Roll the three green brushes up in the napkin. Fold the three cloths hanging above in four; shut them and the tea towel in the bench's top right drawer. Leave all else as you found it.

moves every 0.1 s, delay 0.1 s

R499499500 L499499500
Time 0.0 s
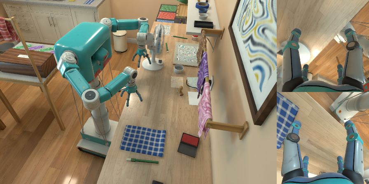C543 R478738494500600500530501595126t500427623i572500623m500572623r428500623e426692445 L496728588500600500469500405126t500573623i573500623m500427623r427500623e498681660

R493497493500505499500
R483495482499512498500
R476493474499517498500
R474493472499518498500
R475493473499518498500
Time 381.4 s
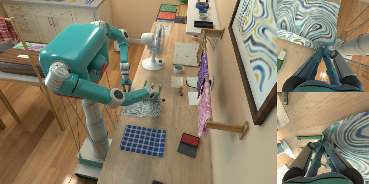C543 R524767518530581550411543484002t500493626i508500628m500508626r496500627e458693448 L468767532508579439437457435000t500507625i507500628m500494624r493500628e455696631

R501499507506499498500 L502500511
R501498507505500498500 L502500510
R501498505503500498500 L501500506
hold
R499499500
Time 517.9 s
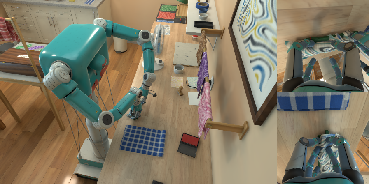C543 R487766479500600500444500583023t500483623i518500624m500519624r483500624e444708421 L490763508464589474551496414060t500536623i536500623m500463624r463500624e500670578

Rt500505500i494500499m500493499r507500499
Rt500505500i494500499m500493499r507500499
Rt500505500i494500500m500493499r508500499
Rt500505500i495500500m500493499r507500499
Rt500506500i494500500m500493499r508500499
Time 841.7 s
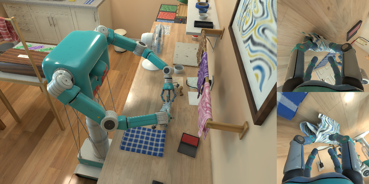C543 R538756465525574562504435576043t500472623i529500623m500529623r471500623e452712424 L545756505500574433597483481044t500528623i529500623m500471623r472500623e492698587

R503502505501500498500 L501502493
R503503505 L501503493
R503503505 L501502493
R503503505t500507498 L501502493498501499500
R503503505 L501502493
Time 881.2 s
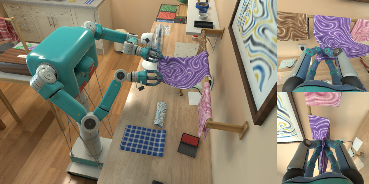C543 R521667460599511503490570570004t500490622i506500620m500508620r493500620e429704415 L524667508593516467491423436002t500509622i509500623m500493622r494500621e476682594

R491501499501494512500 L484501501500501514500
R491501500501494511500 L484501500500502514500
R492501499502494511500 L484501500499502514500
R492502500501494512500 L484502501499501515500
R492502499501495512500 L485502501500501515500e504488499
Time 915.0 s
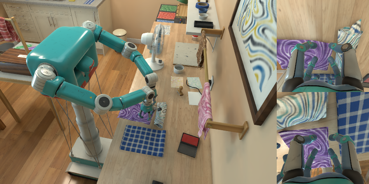C543 R505757470500600500407500464044t500471623i529500623m500529623r471500623e443691434 L512757504500600500583500555043t500528623i528500623m500471623r471500623e473687563

R503516497504502499500 L505517490496506501500t500499500i498500500m500502500r503500500
R503515498504502499500 L505516490496505500500t500495499i493500498m500507498r508500498
R500513499 L503512494497503500500t500500501i501500501m500499501r498500501
R499509500 L501508499t500497499i496500499m500504499r505500498
R499507501 L500507500t500501501i503500502m500498502r497500501
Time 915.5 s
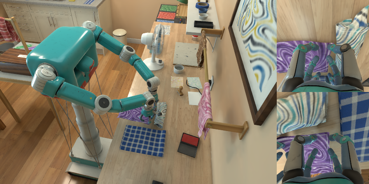C543 R506765469501600507405503468042t500472623i528500623m500528623r472500623e442693436 L514766500498600494588505548033t500524622i522500621m500477621r478500622e470689555

R499507501 L499508500t500497499i496500499m500504499r504500499
R499507500 L499507500t500501501i503500501m500498501r496500501
R499506500 L499506500i502500501m500498501r497500501
R499503500 L499503500t500502501
hold
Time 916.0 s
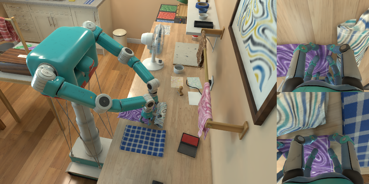C543 R506769469501600506405503468042t500472623i528500623m500528623r472500623e441694440 L514770500498600493588505548033t500524623i523500623m500477622r477500622e467691551

R499500500
Rm500501500 Li501500500
hold
Li502500500
L500499500
Li501500500
hold
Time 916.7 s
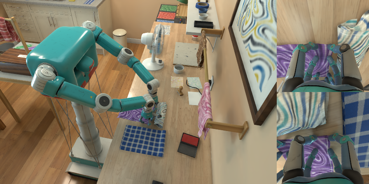C543 R506770469501600506405503468042t500472623i527500623m500527623r472500623e441694440 L514771500499600493588504548035t500524623i525500623m500476623r476500623e467691551

hold
Rt500505500i495500500m500496500r505500500 Lt500496500i496500500m500505500r504500500
R499500500501500500500
Rt500506500m500496500r505500500 Lt500496500i496500500m500505500r504500500
Rt500506500i495500500m500496500r505500500 Lt500496500i496500500m500505500r504500500
Rt500505500m500496501r505500500 Lt500496500i496500500m500505500r504500500
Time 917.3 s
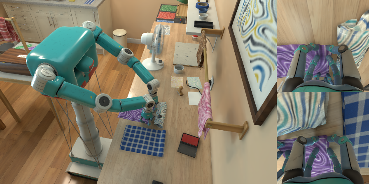C543 R506770469501600507405503468032t500478623i523500623m500523623r477500623e441694440 L514771500499600493588504548026t500520623i521500623m500480623r479500623e467691551

Rt500506500i496500501r505500500 Lt500496500i496500500m500505500r504500500
Rt500506500i496500501m500496501r506500500 Lt500496500i496500500m500505500r505500500
Rt500506500i495500500m500495500r506500500 Lt500496500i496500500m500505500r505500500
Rt500506500i494500500m500495500r506500500 Lt500496500i495500500m500506500r505500500
Rt500506500i494500500m500495500r506500500 Lt500495500i495500500m500506500r505500500
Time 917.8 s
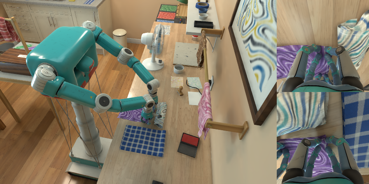C543 R506770469501600507405503468017t500487624i517500623m500517623r485500624e441694440 L514771499499600493588504548013t500514623i516500623m500487624r486500623e467691551

Rt500506500i494500500m500495500r506500500 Lt500495500i495500500m500506500r505500500
Rt500506500i494500500m500495500r506500500 Lt500495500i494500500m500506500r505500500
R499500500t500506499i493500499m500494499r506500499 Lt500495500i494500500m500507501r505500500
Rt500507499i492500499m500494499r507500499 Lt500495500i494500500m500508501r506500500
Rt500508499i492500499m500494500r508500501 Lt500495499i493500499m500508499r507500499
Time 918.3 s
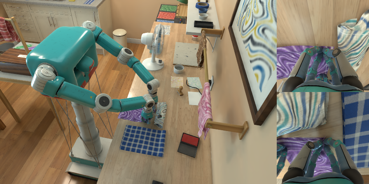C543 R506769469501600507405504468005t500493625i512500625m500511623r492500624e441694440 L514770499498600493588504548000t500508624i510500624m500494625r491500624e467690551

Rt500503498i496500498m500495500r508500501 Lt500494499i492500500m500507498r509500500
Rm500494500r510500499 Lt500493499i490500500r511500499
Rm500492501 Lt500492499i489500499
Rm500491501 Lt500493496i487500495m500512495r513500495
Rt500505497i495500497m500490498r507500497 Lt500486492i477500489m500522489r523500489
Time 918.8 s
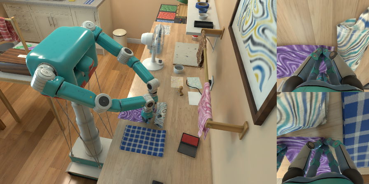C543 R506769469502600507405504468001t500492625i511500625m500506626r495500628e441694440 L514770499499600493588504548000t500506626i507500628m500494628r492500628e467690551

Rt500510495i488500494m500488491r516500492 Lt500481487i470500482m500530482r531500482
Rt500515492i482500490m500481485r525500486 Li469500482m500531481r532500481
Rt500517490i479500487m500478481r530500482
hold
Rm500478483 Li470500482
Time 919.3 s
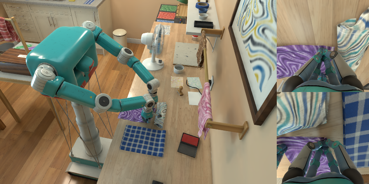C543 R506769469501600507405504468000t500495624i506500622m500505624r495500628e441694440 L514770499499600493588504548000t500505625i506500627m500495627r494500628e467690551

Ri482500488m500478484
hold
hold
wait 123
R499500499 L500500500
R500499499r528500483 L500498500m500530482r530500482
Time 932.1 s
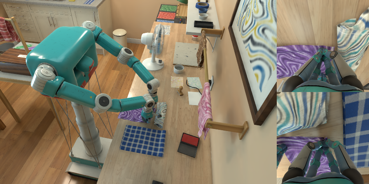C543 R506769469501600508405504468000t500495624i506500622m500505624r495500627e441694440 L514770499499600493588504548000t500505625i506500628m500495627r494500628e467690551

R500498499t500511493i487500492m500484489r521500487 Lt500487492i477500487m500522487r523500487
R499498499t500503497i495500498m500494495r508500494 L499498501t500494496i489500493m500510493r511500493
Rt500493499i506500501m500507499r491500498 Lt500508498i507500497m500492498r493500497
R499498499t500497499i502500501m500503499r494500498 L499498501t500500498i499500495m500499496r501500495
R499497499t500491500i509500501m500509500r490500497 Lt500507499i508500497m500492496r492500497
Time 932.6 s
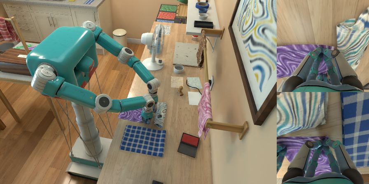C543 R506769469501600507405503468004t500491623i509500623m500508623r491500626e441694439 L514769499498600493588504548002t500508623i509500626m500493626r491500626e468690551

R499496498t500497500i503500500m500503500r497500498 L499497500t500501500i500500498m500498498r500500498
R498492498t500492500i509500500m500509500r492500498 L497492500t500509500i508500499m500490499r492500499
R498488498t500497500i503500500m500504500r497500499 L496487501t500503500i503500499m500496500r497500499
R497485498t500493500i508500500m500508500r492500500 L496485501t500510500i510500500m500490500r490500500
R496485498500501499500t500497500i504500500m500504500r496500500 L495485502500500499500t500503500i504500500m500496500r496500500
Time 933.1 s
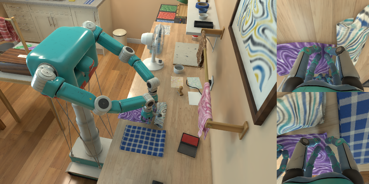C543 R506765468501600507405503468020t500483623i517500623m500517623r484500623e441694436 L514766500499600493588504548016t500515623i514500623m500485623r486500623e469690555

R490488500502506497500t500489500i511500500m500511500r489500500 L489487503499500496500t500510500i511500500m500489500r489500500
R483491504504511494500t500488500i512500500m500513500r488500500 L482491506498499494500t500513500i514500500m500486500r486500500
R480492506504513493500 L478492508498499492500e506503536
R480492507505513493500i506500500m500506500 L478492507498499492500
R480492506505514493500r497500500 L479493507497499492500
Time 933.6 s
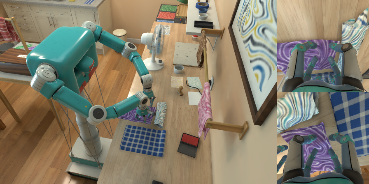C543 R499760469511599511402513484048t500469623i530500623m500530623r470500623e436699423 L507761502509599491587496549047t500530623i530500623m500470623r470500623e473691570

R480492506505514493500 L479493506497499492500r499500500
R480492506504514493500 L478492506498500492500
R480493506504513493500 L478493507498500492500
R480493506505513492500 L480493507498499492500
R480493506505514492500 L480494507498499492500
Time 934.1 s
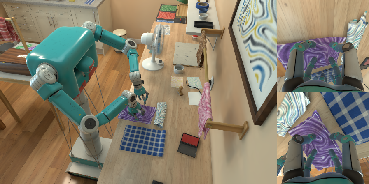C543 R489757472528595514404527510049t500468623i531500623m500531623r468500623e425706413 L496757505524596487585486550050t500531623i532500623m500468623r468500623e472692582

R479493507505514493500 L479494507498499491500
R479495507504513493500t500496500i504500500m500504500r496500500 L478495507498499491500t500504500i504500500m500496500r496500500
R477497507504513493500 L475498507498499492500
R475500508504513493500 L474500508498500492500
R473501508504513493500 L473501508498500492500
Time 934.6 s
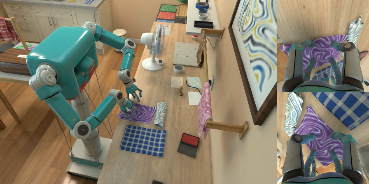C543 R478755476544589513414537536056t500465623i534500623m500535623r465500623e414715411 L485756509539591483581475553056t500535623i535500623m500465623r465500623e470695589

R472502509504513493500i501500500 L472502508498499492500
R472502509504513493500 L471503508498499492500
R473502509504513493500 L471503507498499492500
R473502509505513493500 L471503507498499492500
R473503509504513493500 L472503508498499492500
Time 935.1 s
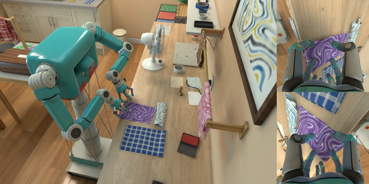C543 R464756480558581507431544558057t500465623i535500623m500535623r464500623e400724414 L470757513552583480576465555058t500535623i536500623m500464623r464500623e465703592

R475504508504513493500 L473504508498500492500
R477505508504513493500 L476505506498500492500
R481507506503511494500e472511513 L480507505498499493500
R484510505503509495500 L484510504499499494500
R488512503503508496500 L488513503499500495500
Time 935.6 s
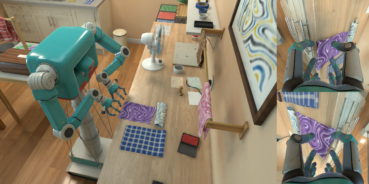C543 R452759484568574499452546575057t500465623i536500623m500535623r464500623e385732421 L458760516563574478570457557058t500535623i536500623m500464623r464500623e458711592

R490512502502507496500 L491513502499500496500
R495507501501504497500 L495508501499500497500
R498502501
hold
hold
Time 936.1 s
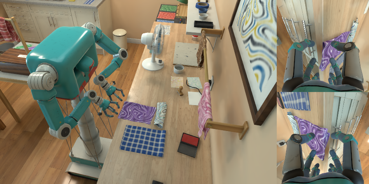C543 R449764484571570495460546579057t500465623i536500623m500535623r464500623e378734424 L455765517568570477567454558058t500535623i536500623m500464623r464500623e454715592

hold
hold
R500500500
R501500499500501500500
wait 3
R502505500 L502504499i499500500m500501500
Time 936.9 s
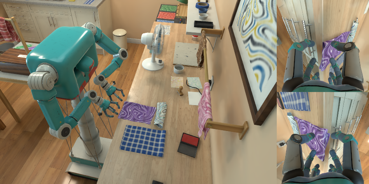C543 R449764484571570494461546580057t500465623i536500623m500535623r464500623e378734424 L455765517567570477567454558058t500535623i536500623m500464623r464500623e454714592

R504511500t500501500i498500500m500498500r502500500 L505509498t500499500r501500500
R506513500i499500500m500499500r501500500 L505512497t500495499i493500499m500506499r507500499
R506513500i498500500m500498500r502500500 L505512497t500498500i498500500m500502500r502500500
R505513500i501500500m500501500r500500501 L505512497
R505512500i499500500m500500499r501500500 L506511497i499500500m500500501r501500500
